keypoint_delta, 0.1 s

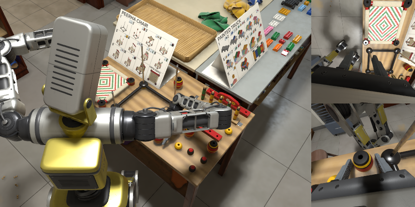R 15 1146 699, -50 65 -58, -75 0 66, 68. L -310 907 915, 0 100 0, 81 0 59, 54. Base. Camera 1899, 0 78 62, 100 0 0

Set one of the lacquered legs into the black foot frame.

R500500500480500518520499483 B500500500
